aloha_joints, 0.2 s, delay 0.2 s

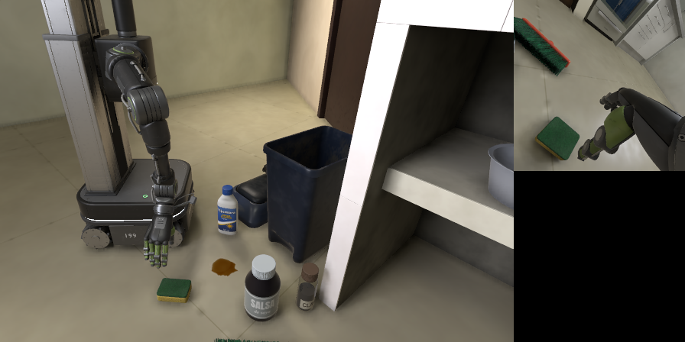R joints 77 59 18 98 33 53 5, 200 -416 207, 0 0 -100, -11 -99 0, 83, tips 16 -2 113, 25 100 110, 7 102 114, -11 102 110, -29 98 91. Torso joints 376. Camera 424 -1157 934, 7 87 -49, 100 -6 4
[1.336, 1.038, 0.308, 1.712, 0.576, 0.922, 0.085, 1.00, 0.016, -0.002, 0.113, 0.025, 0.100, 0.110, 0.007, 0.102, 0.114, -0.011, 0.102, 0.110, -0.029, 0.098, 0.091, 0.376]

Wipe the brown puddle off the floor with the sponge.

[1.345, 1.047, 0.307, 1.720, 0.573, 0.928, 0.078, 1.00, 0.016, -0.002, 0.113, 0.025, 0.100, 0.110, 0.007, 0.102, 0.114, -0.011, 0.102, 0.110, -0.029, 0.098, 0.091, 0.329]
